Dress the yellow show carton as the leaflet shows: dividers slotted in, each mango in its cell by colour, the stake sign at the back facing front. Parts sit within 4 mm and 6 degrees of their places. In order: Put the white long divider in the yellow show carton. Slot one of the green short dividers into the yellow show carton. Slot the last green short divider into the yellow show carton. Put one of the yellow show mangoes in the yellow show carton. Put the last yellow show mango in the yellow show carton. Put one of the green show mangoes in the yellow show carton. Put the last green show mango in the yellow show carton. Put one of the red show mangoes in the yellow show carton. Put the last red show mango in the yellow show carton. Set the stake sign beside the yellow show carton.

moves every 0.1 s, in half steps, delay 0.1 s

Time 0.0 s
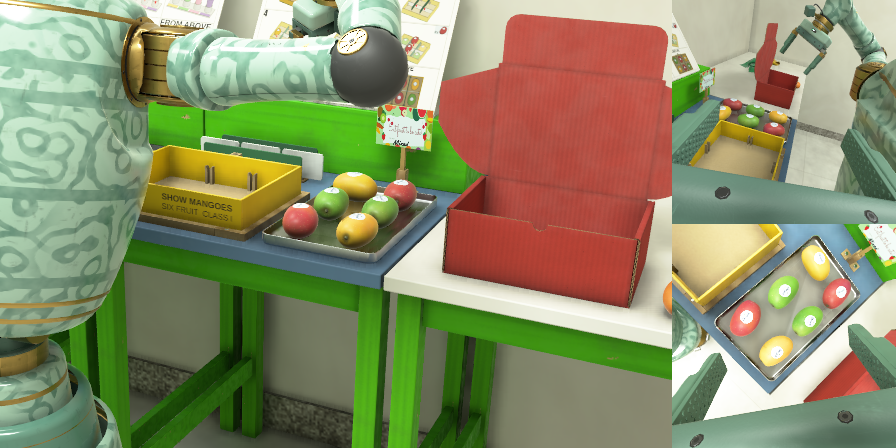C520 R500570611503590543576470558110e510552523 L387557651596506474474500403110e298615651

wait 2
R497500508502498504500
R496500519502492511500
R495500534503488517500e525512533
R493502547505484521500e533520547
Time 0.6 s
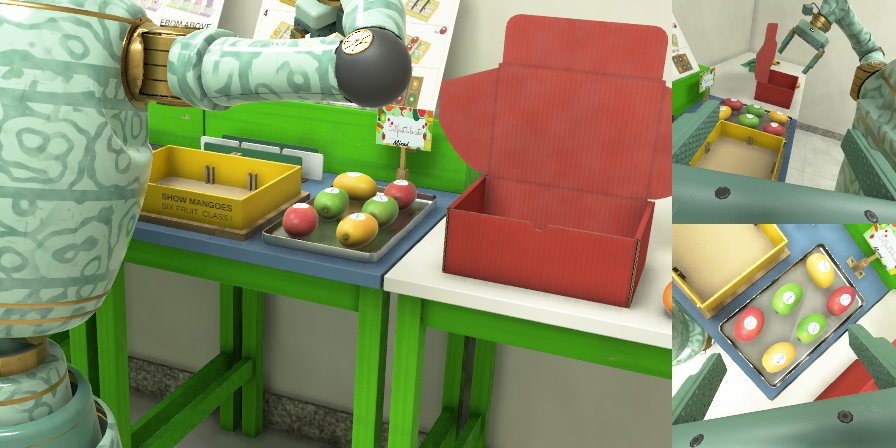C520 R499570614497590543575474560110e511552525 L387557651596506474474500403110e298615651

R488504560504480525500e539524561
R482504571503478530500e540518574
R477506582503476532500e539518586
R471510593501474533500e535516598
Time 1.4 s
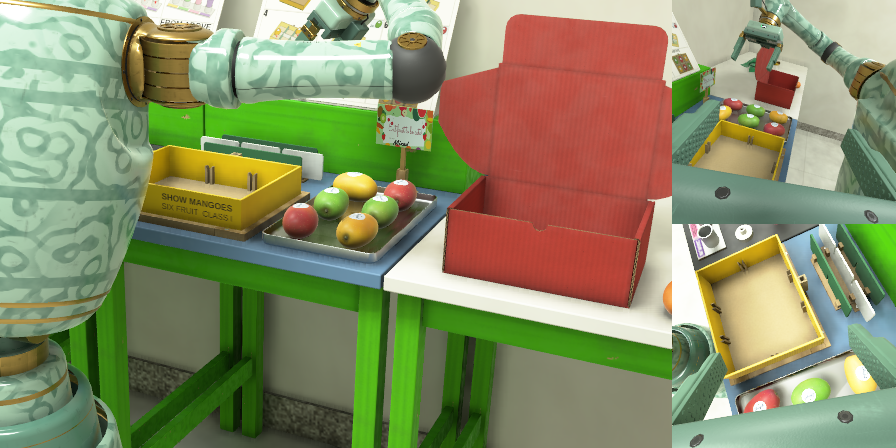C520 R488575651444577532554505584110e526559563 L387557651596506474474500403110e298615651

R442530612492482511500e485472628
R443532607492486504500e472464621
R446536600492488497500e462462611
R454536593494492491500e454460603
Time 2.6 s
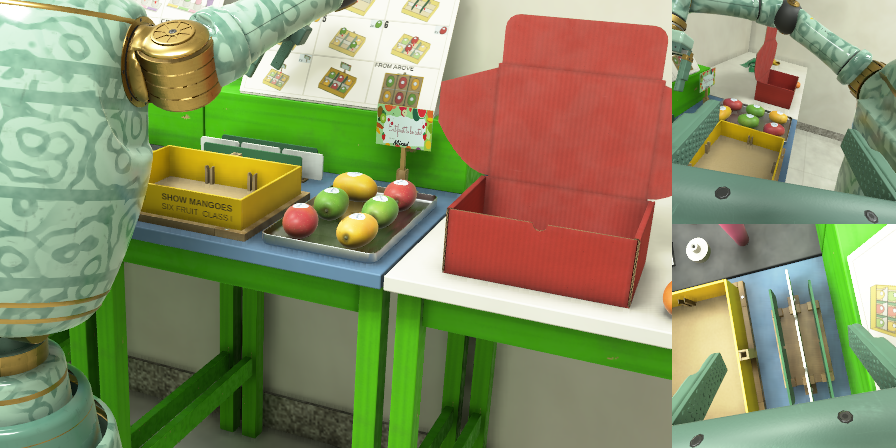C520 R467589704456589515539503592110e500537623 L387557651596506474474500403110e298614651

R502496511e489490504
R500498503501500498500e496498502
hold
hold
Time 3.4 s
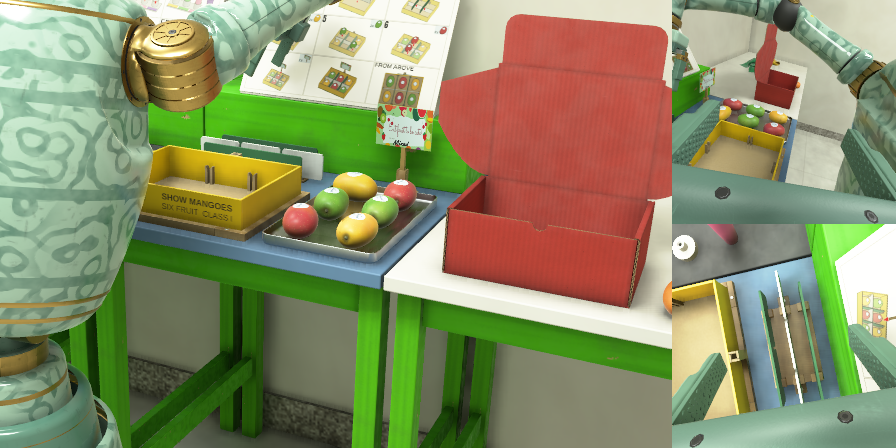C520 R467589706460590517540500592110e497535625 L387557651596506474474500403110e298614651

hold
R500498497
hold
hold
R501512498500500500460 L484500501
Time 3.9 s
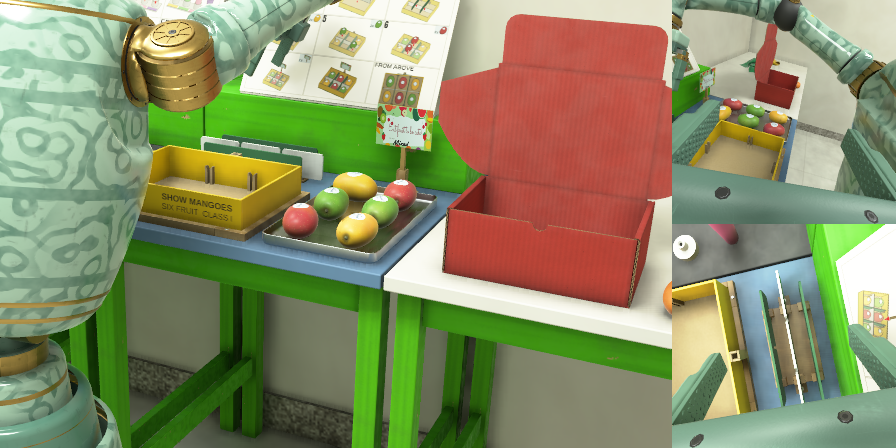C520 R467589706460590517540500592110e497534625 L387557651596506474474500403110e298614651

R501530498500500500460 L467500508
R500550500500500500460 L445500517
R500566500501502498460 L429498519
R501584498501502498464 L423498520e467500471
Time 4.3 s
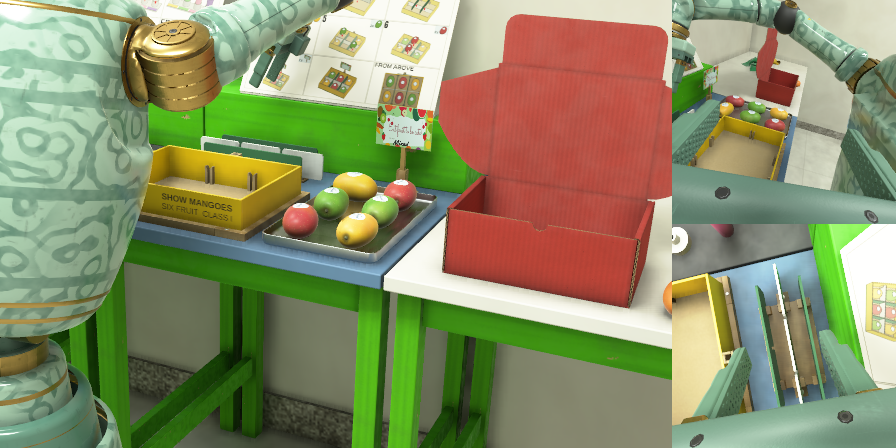C520 R468598706460590517540500592049e498537625 L377557654597506475475500403110e294615647

R504592498 L429498519
R503590500 L448500514
R503578500 L467500508
R501560498 L483498503
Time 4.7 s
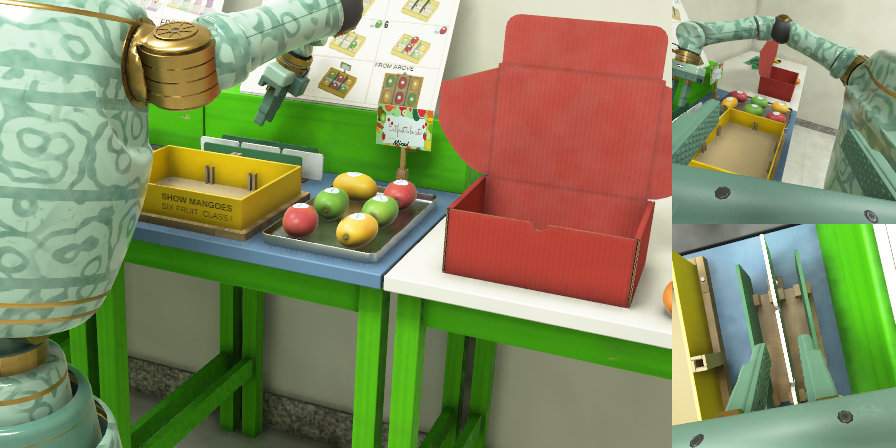C520 R468617706460590517540500592026e500547627 L364557658597506475475500403110e287614641

R500546500
R500538500e495514506
R501532498500502500500
R501526498
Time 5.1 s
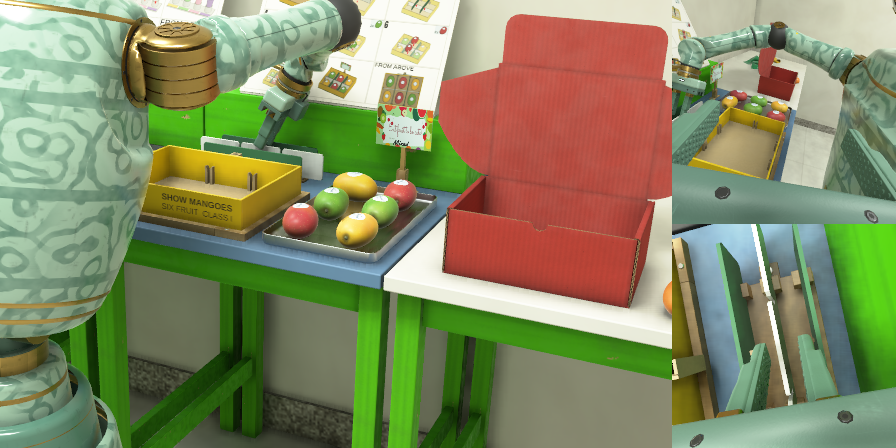C520 R468628706460590518540500592026e500553629 L362557658596506474474500403110e286614641

R500522500
R500512500
hold
hold
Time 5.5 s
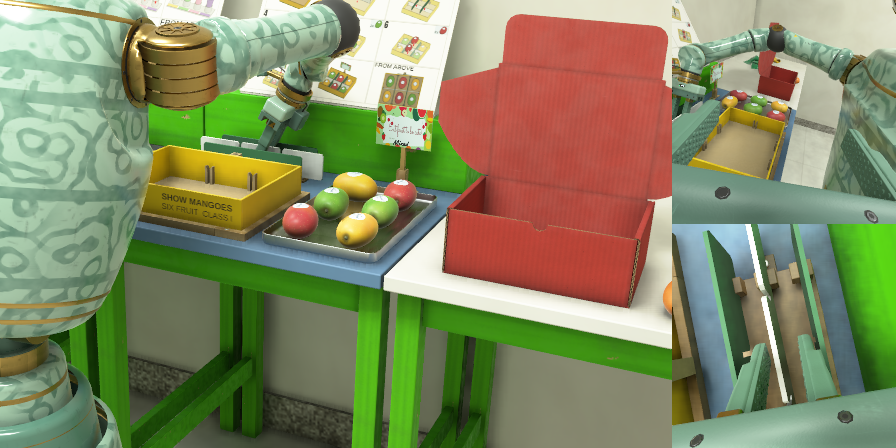C520 R468632706460590518541500591026e499556629 L362557658596506474474500403110e286614641

R500498497500500500473
hold
hold
hold
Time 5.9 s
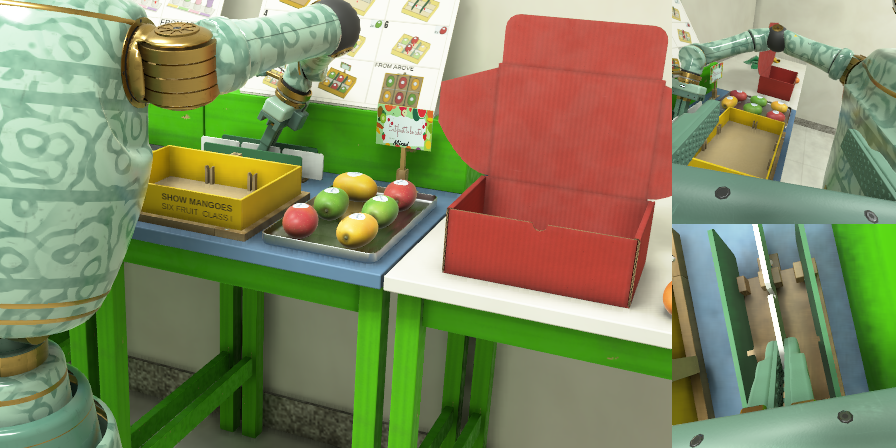C520 R468631705460590517541501591003e499556629 L362557658596506474474500403110e286614641

hold
hold
R504484505
R502468504
R502450504
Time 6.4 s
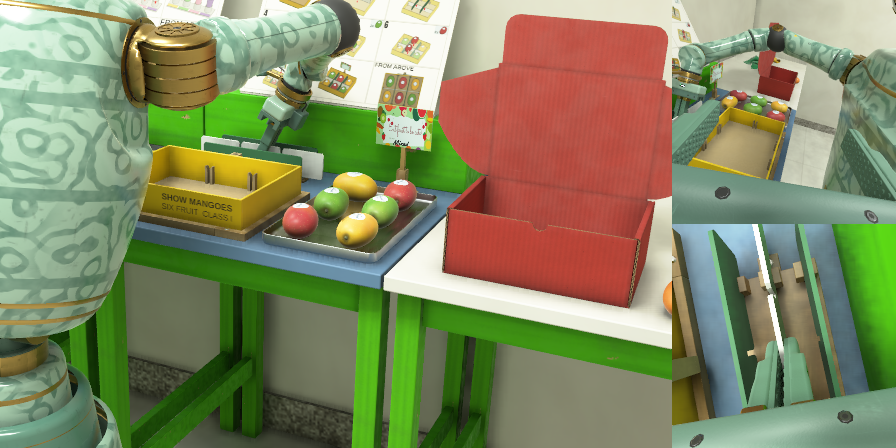C520 R468631705460590517541501591003e499555629 L362557658596506474474500403110e286614641

R502438501
R496424489
R489420474
R478448446502498501500
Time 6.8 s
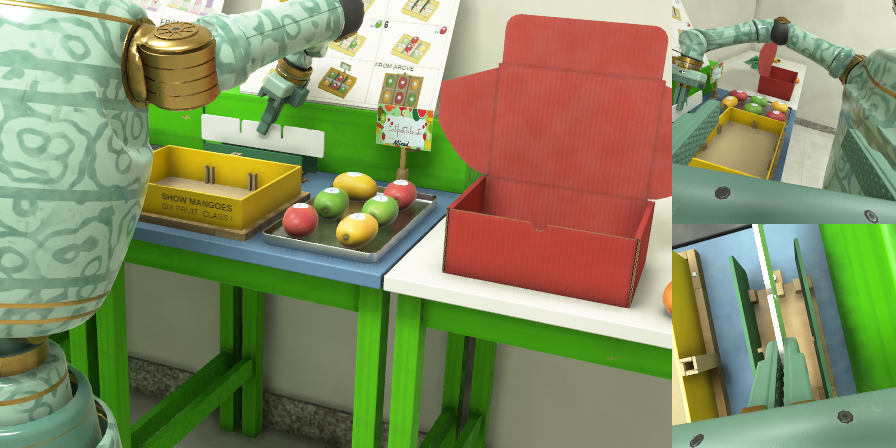C520 R468618705460590518541500591003e501548626 L363557658596506474474500403110e286614641

R466480422
R459496410500500503500e536470445
R459502407e532478444
R459506407e535496446
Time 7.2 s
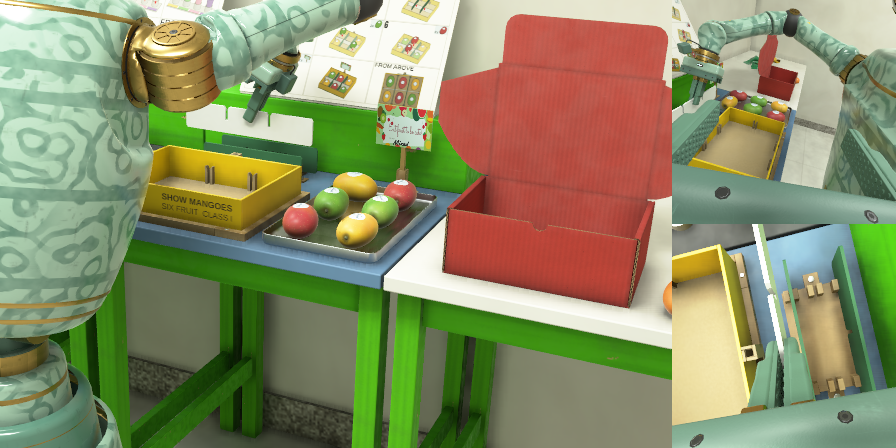C520 R461611690460589520541499591003e508539615 L363557658596506474474500403110e286614641

R459508407500498503500e532506449
R459506410e532510449
R461506411499500502500e528514456
R466504422499500502500e519506464
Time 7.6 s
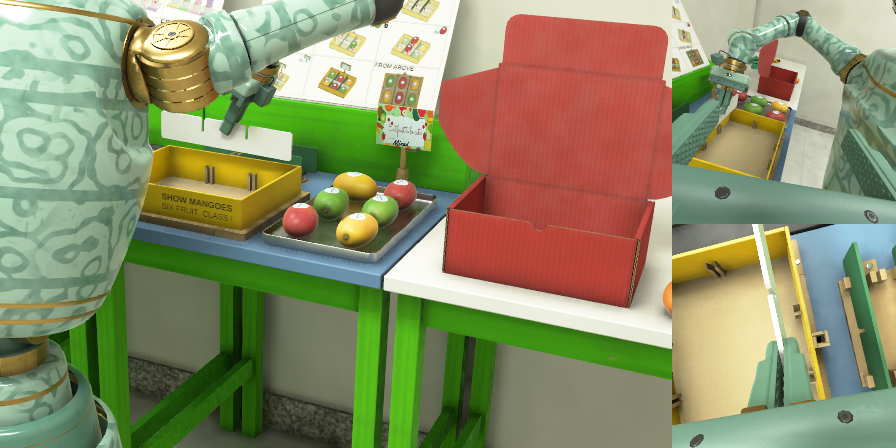C520 R452612670458588520541498591003e515540604 L363557658596506474474500403110e286614641

R470504436e516508472
R479504455499500502500e510512483
R487502470e510512487
R494500485
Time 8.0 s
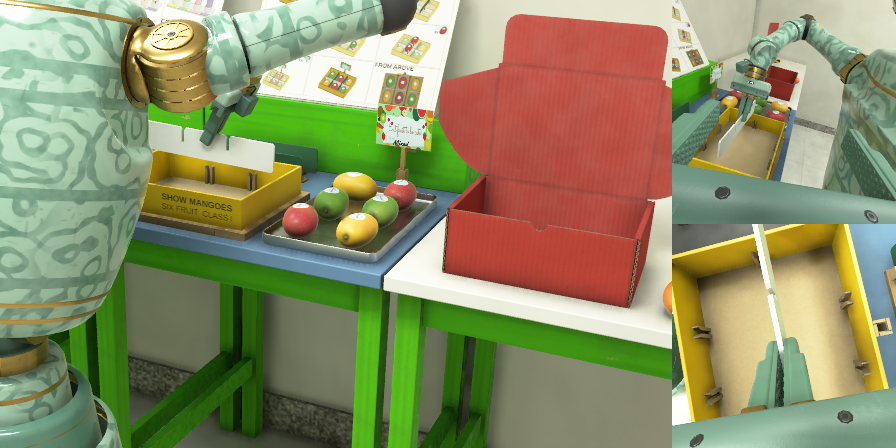C520 R445613656457588520541499591003e519542597 L362557658596506474474500403110e286614641

hold
hold
hold
hold
hold
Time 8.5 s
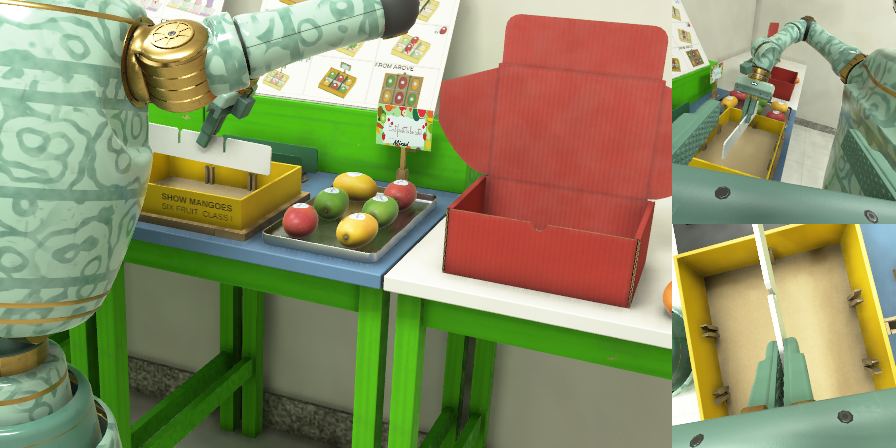C520 R445613654457588520541499591003e519543597 L362557658596506474474500403110e286614641

R502500501
hold
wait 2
R495498494
R493500490502500501500
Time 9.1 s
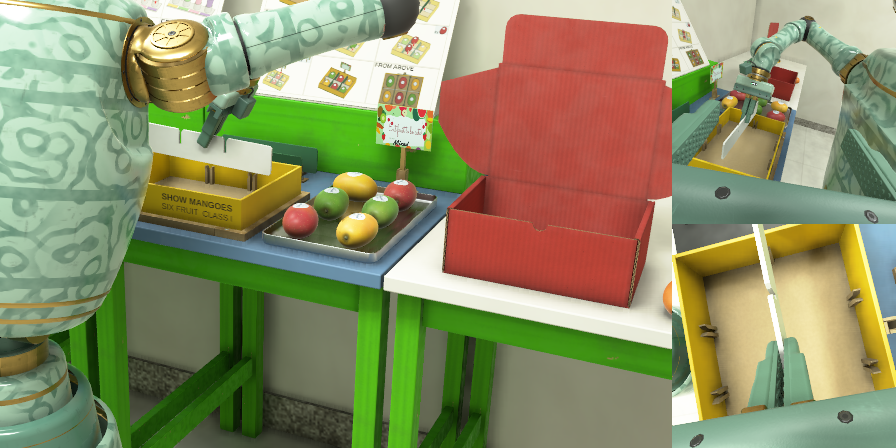C520 R445613655457588520541499591003e519543597 L362557658596506474474500403110e286614641

R495504494
R498512496
R498516499
R501516498
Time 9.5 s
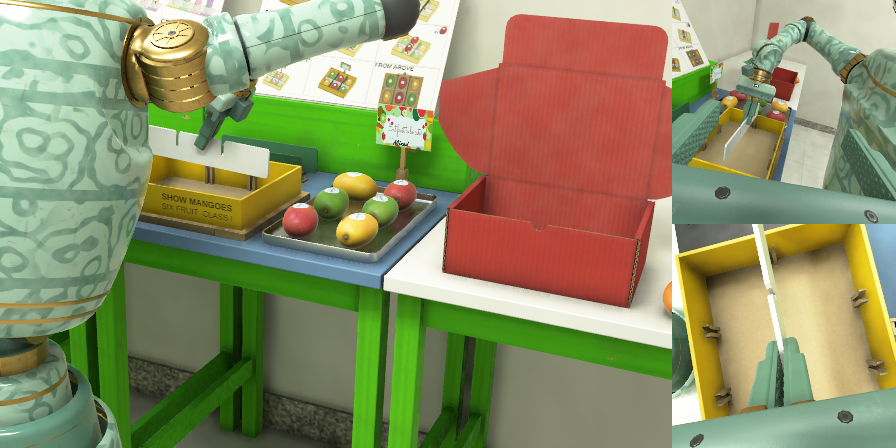C520 R444614653456588521541499591003e519543597 L362557658596506474474500403110e286614641

R504510498
R505506496500500497500
R503508500496500495500
R500512500498500493500
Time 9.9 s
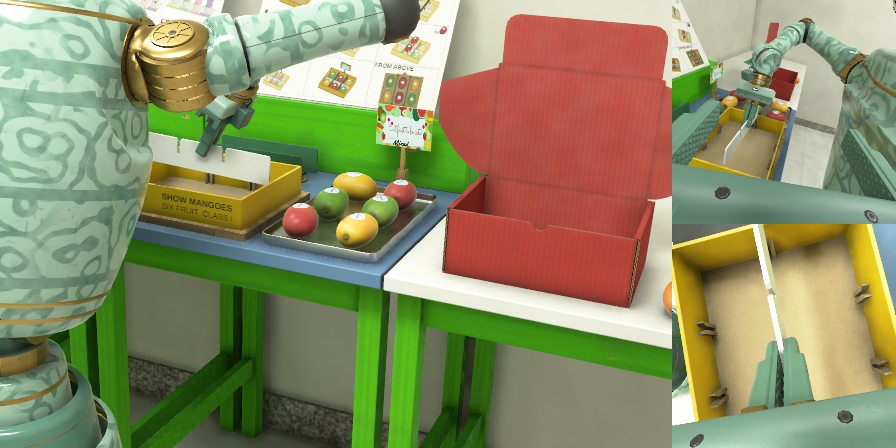C520 R444617653457588520541499591003e519545597 L363557658596506474474500403110e286614641

R497518500
R498522499
R498528499e501524508
R500530500500500500500e500530510
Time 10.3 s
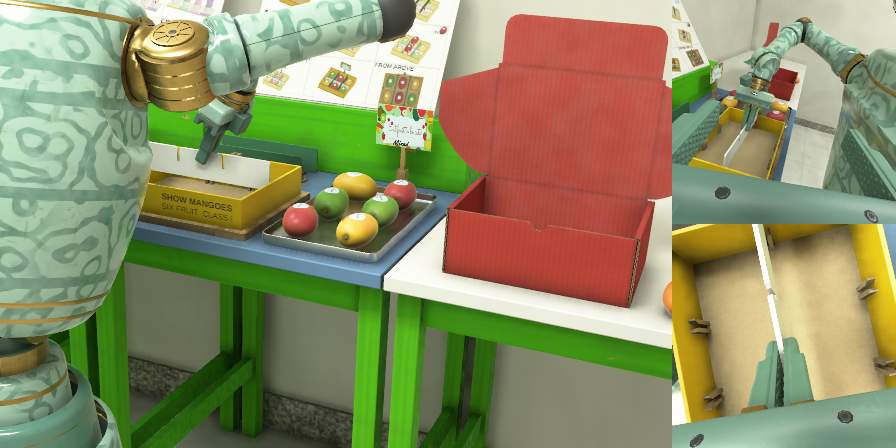C520 R444621653460589519541499591003e518545600 L362557658596506474474500403110e286614641

R500532500
R500532500
R500526500
R501518498
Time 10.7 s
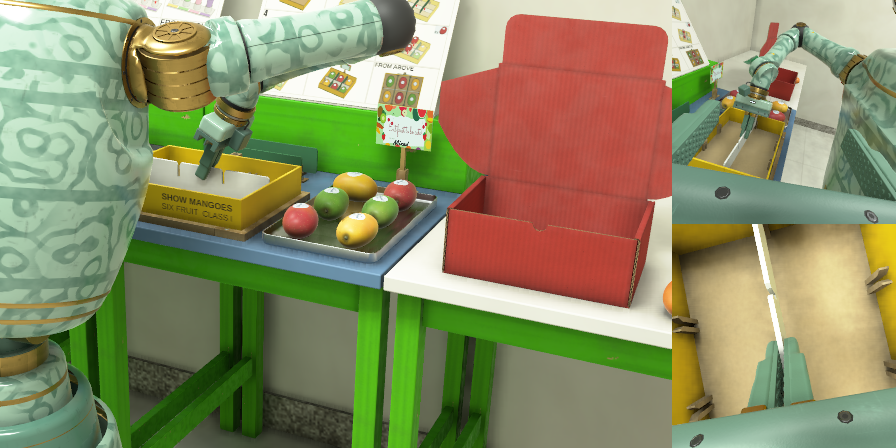C520 R444628653460590519541499591003e519550602 L363557658596506474474500403110e286614641

R501514498
R500512500
R500508500
hold
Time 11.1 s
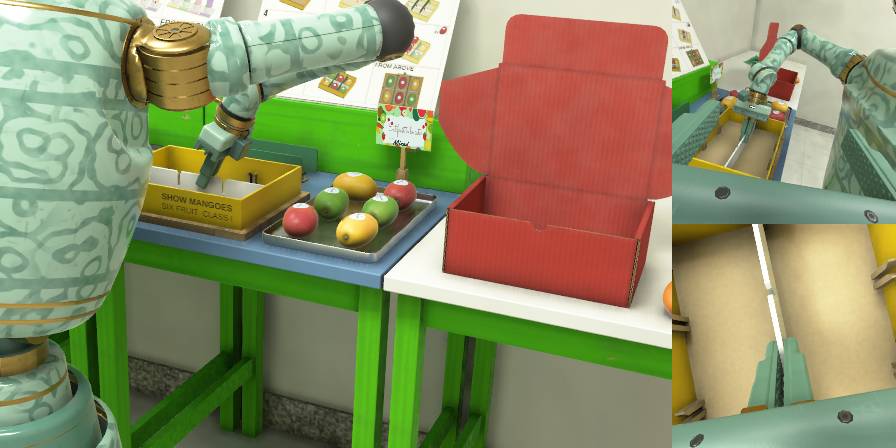C520 R444632653460589519541499591003e519552603 L362557658596506474474500403110e286614641

hold
R500500500
hold
hold
hold
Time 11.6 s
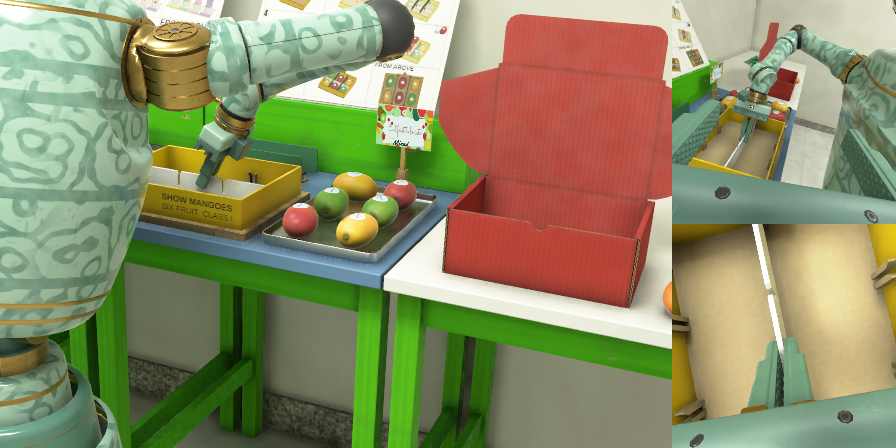C520 R444632653460589519541499591003e519552603 L362557658596506474474500403110e286614641

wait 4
R500500500500500500525
hold
hold
hold
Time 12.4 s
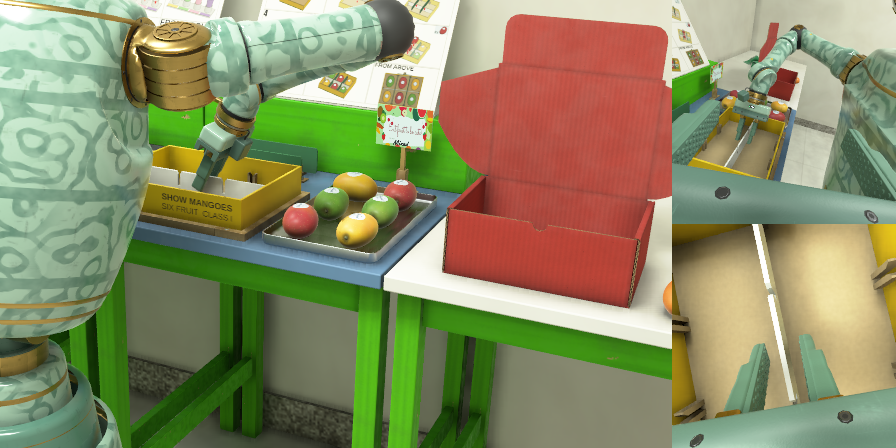C520 R444632653460589519541499591028e519552603 L362557658596506474474500403110e286614641

hold
R500490497
R500476497
R499454504
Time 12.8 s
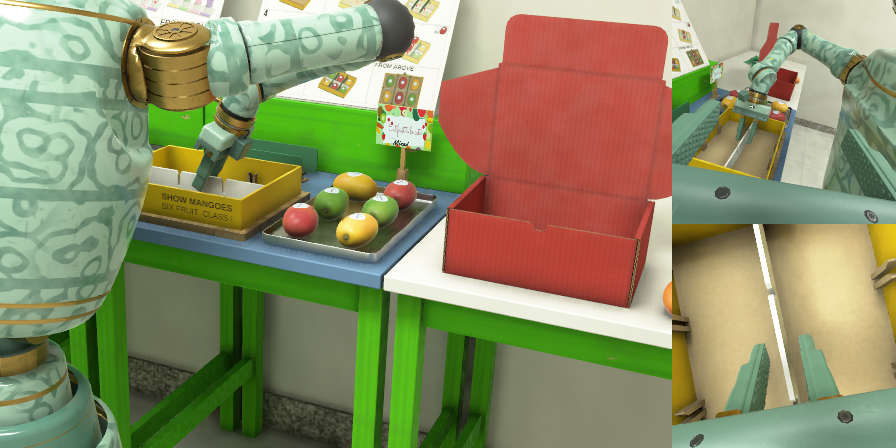C520 R444631653460589519541499591028e519552603 L362557658596506474474500403110e286614641

R500432513
R504432538498500499500
R511450573
R513466597498498499500
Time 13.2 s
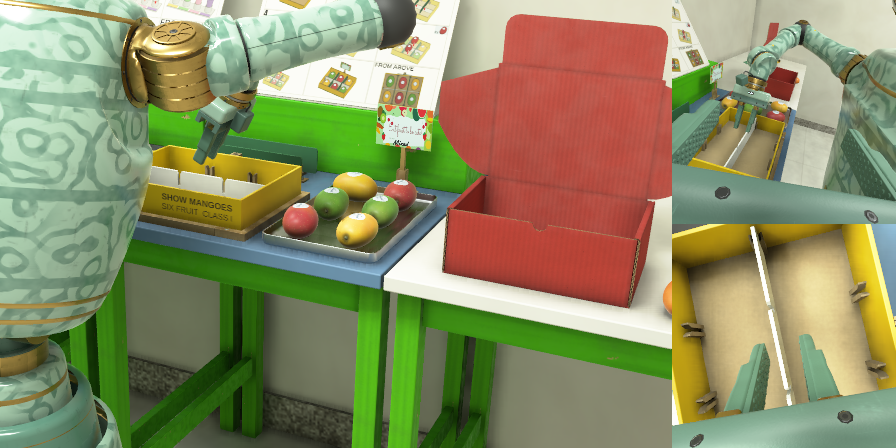C520 R445619657460590519541499591028e518546602 L362557658596506474474500403110e286614641

R514476602497498498500e464486558
R513478604
R514478605500500497500
R516480596
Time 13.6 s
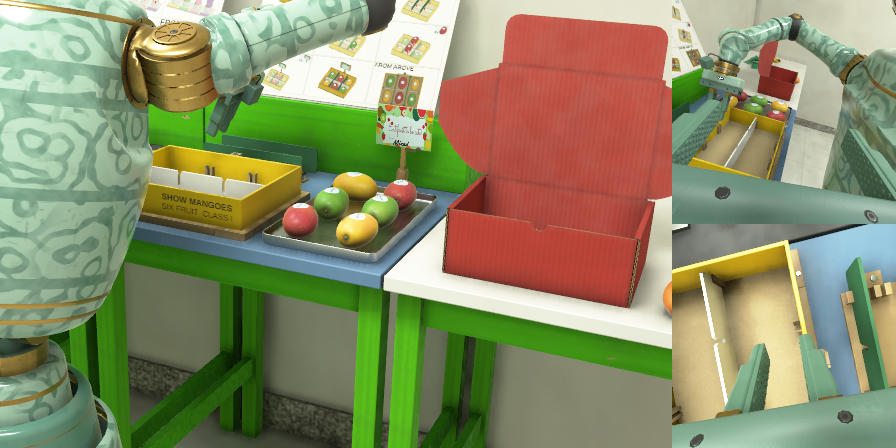C520 R448613680461591517540500592028e510544614 L363557658596506474474500403110e286614641

R513484584
R510488564501500498500
R508492543
R505496524
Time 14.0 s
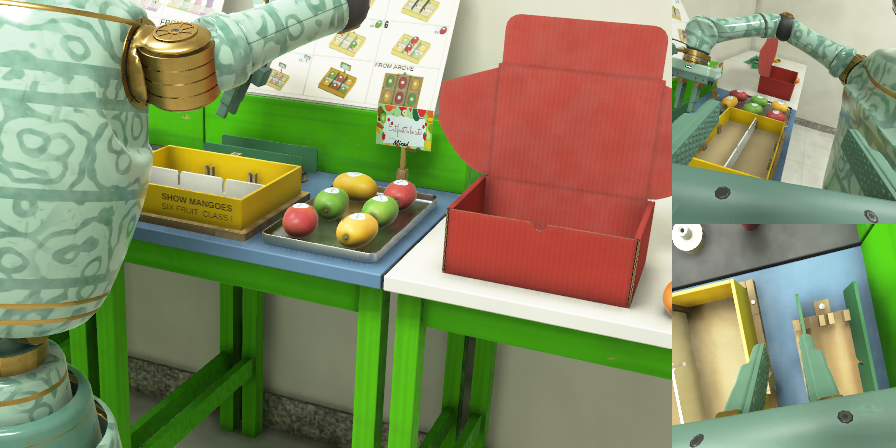C520 R451609698462591516540501592028e502545625 L363557658596506474474500403110e286614641

hold
hold
R501502498
R506514499
